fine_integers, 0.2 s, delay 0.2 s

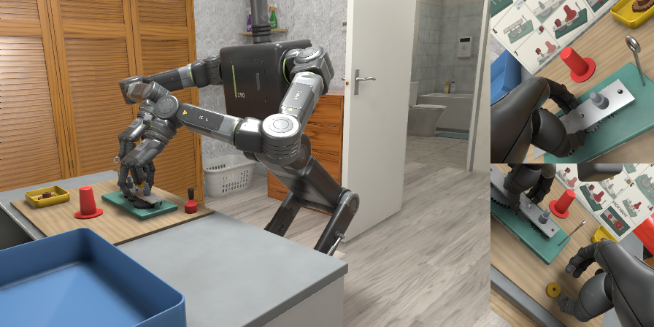R 449 -119 82, 0 0 -100, 98 17 0, 36, tips 15 22 124, 23 72 125, 7 72 125, -10 41 66, -22 40 59. L 537 46 53, 0 0 -100, -100 1 0, 32, tips 15 -24 124, 23 -71 125, 7 -71 125, -10 -43 56, -22 -42 51. Base. Camera 996 966 361, -65 -72 -24, -74 68 -3
44928,-11942,8219,20183,24061,24,3550,1508,2159,12375,2343,7222,12508,670,7197,12500,-988,4057,6562,-2183,3959,5898,53695,4610,5301,22042,-22361,22,3213,1541,-2372,12383,2350,-7083,12519,669,-7088,12454,-985,-4260,5551,-2192,-4175,5071,0,0,0

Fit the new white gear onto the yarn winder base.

44973,-11914,5093,20188,24064,27,3560,1523,2145,12374,2340,7230,12506,666,7204,12496,-989,4010,6533,-2131,3966,5820,53696,4632,5094,22035,-22361,-4,3292,1540,-2251,12383,2344,-7199,12515,675,-7197,12457,-996,-4281,5529,-2135,-4133,5112,-2,6,0
